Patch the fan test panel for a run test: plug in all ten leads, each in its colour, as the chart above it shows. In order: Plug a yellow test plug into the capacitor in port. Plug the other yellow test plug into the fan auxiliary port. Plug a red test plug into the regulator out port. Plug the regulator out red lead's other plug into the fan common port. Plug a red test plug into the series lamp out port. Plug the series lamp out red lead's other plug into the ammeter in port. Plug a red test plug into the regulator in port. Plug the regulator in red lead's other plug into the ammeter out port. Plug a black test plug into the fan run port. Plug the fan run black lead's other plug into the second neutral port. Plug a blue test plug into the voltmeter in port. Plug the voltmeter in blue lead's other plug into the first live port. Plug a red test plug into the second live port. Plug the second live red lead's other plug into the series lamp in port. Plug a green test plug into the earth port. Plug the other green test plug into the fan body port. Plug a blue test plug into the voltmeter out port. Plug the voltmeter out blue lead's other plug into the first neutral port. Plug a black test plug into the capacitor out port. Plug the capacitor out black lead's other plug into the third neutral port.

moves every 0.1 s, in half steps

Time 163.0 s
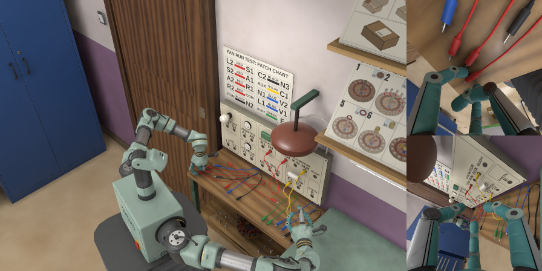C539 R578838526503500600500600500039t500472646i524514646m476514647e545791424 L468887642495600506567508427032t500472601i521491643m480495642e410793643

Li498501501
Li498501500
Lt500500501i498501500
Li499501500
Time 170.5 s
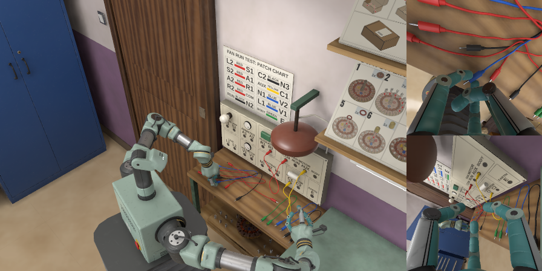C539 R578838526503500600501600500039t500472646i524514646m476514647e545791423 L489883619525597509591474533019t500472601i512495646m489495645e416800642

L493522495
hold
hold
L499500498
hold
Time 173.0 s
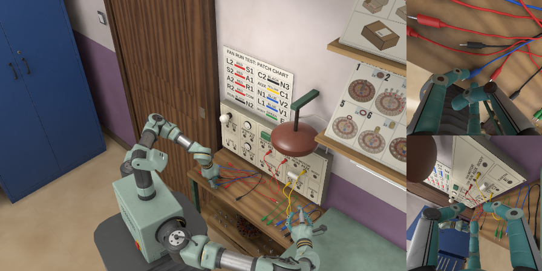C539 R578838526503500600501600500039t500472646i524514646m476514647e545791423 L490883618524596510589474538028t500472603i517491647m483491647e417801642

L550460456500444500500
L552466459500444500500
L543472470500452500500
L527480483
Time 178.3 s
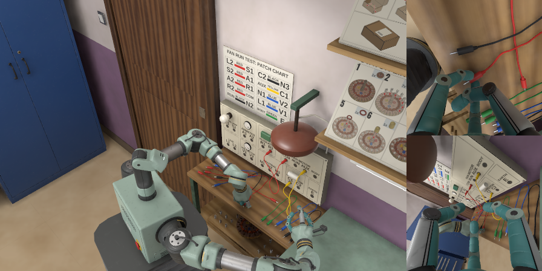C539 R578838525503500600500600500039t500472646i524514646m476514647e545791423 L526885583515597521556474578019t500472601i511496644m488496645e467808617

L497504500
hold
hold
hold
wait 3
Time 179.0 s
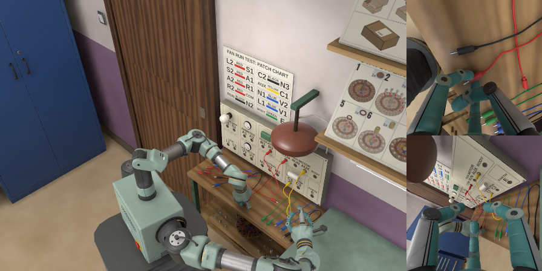C539 R578838525503500600500600500039t500472646i524514646m476514647e545791423 L525886583515597521556474578019t500472601i511496644m488496645e467809617

L497496503
hold
hold
hold
Li508495499m492495499
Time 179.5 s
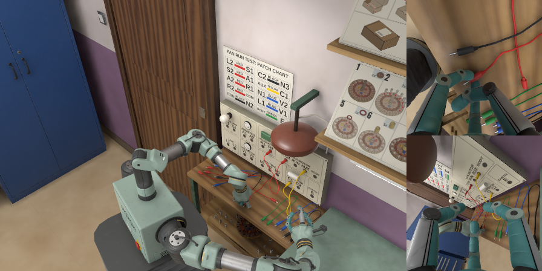C539 R578838525503500600500600500039t500472646i524514646m476514647e545791423 L525886583515597521556474578019t500472601i511496644m488495645e467809617

hold
Lt500500501i508496499m492496499
Li506496501m495497501
Lt500500502i501498503m500499503
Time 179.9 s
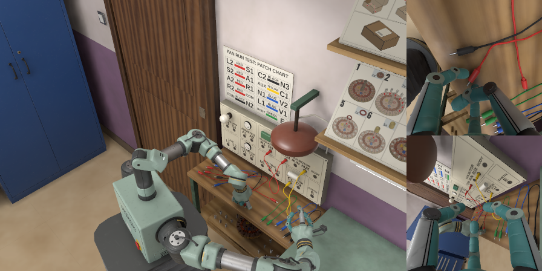C539 R578838525503500600500600500039t500472646i524514646m476514647e545791423 L525886583515597521556474578032t500472601i520491643m480490644e467809617

Lt500500501i498499503m503500503
hold
hold
hold
L497492500i499500501m501500500
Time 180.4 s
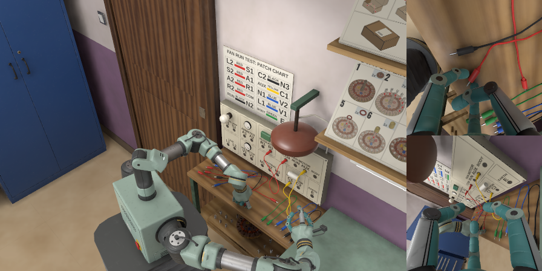C539 R578838525503500600500600500039t500472646i524514646m476514647e545791423 L525886583515597521556474578029t500472602i517490646m483491647e467809617

L494486502500502500500
L481474505500510500500
L465466514500520500500
L444460526500534500500
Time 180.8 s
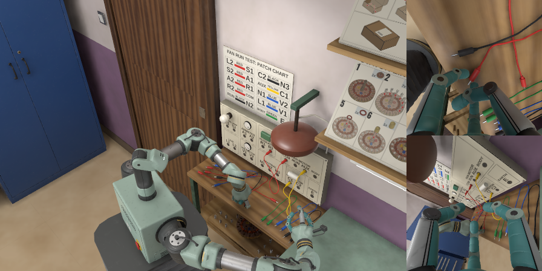C539 R578838525503500600500600500039t500472646i524514646m476514647e545791423 L524883584516597521559474576029t500472602i517490647m483491647e465807619

L433458538500544500500
L435464541500544500500
L447470536500536500500e439466548
L465482524500524500500
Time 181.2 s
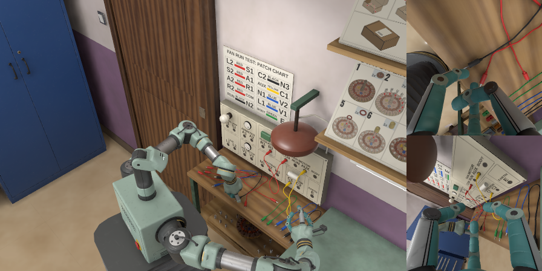C539 R578838525503500600501600500039t500472646i524514646m476514647e545791423 L515878589520596517574474562029t500472602i517490647m483491647e455802627

L480488514
hold
hold
hold
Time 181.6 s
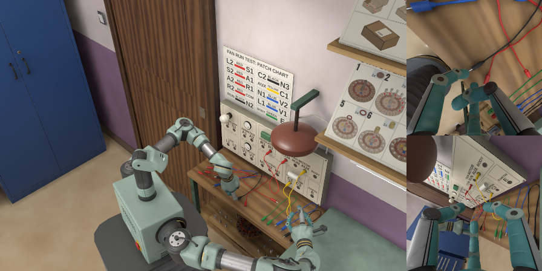C539 R578838525503500600500600500039t500472646i524514646m476514647e544791423 L513877590521596516577474558029t500472602i517490647m483491647e453800629

hold
L501504504
L505514506500502500500
L512528511
L517540514500504500500
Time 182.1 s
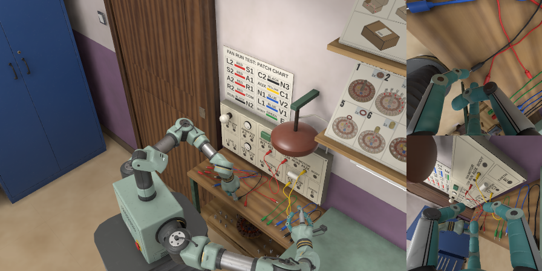C539 R578838525503500600500600500039t500472646i524514646m476514647e544791423 L514878591521596516578474557028t500472602i517490647m483491647e453801629

L518544516
L514542514
L510532509
L504524505
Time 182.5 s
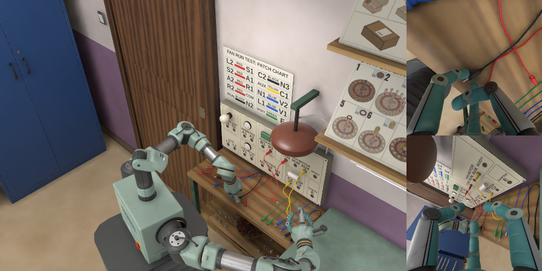C539 R578838525503500600500600500039t500472646i524514646m476514647e544791423 L516885593521597515578474556029t500472602i517490647m483491647e454805628

hold
hold
hold
Li501499500
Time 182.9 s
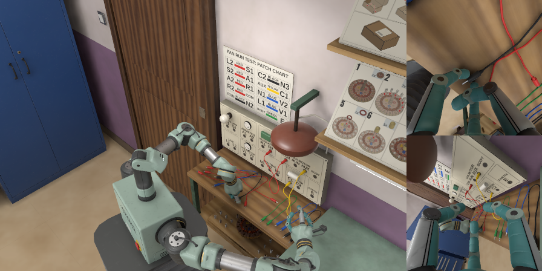C539 R578838525503500600500600500039t500472646i524514646m476514647e544791423 L517886593521597515578474556028t500472602i516491646m484491646e454806628

Lm500499501
hold
Li492504500m508504500
Li485508494m516509491
Li488507494
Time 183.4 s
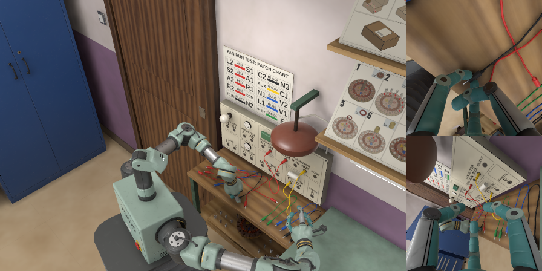C539 R578838525503500600500600500039t500472646i524514646m476514647e545791423 L517887593521597515578474556019t500472602i512495645m489496645e454806628

Li493501497m510503494
Lm509499497
Li493498498m508499497
Lt500500498
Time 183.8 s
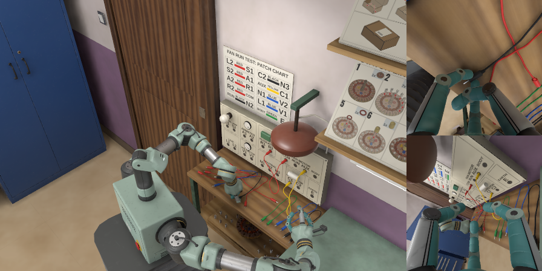C539 R578838525503500600500600500039t500472646i524514646m476514647e544791423 L517887593521596515578474556019t500472602i513496645m490496644e454806628

hold
hold
hold
L498492501
L500482500
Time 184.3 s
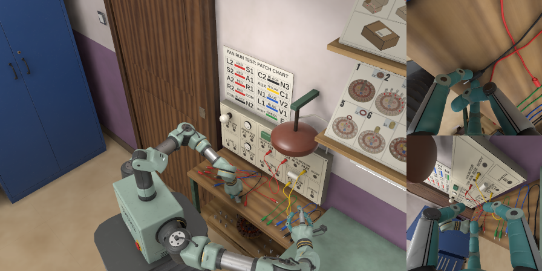C539 R578838525503500600500600500039t500472646i524514646m476514647e544791423 L517887593521597515578474556019t500472600i513495645m490496644e454806628

L509470492500492500500
L523458484500486500500
L540456470500476500500
L552460457500468500500
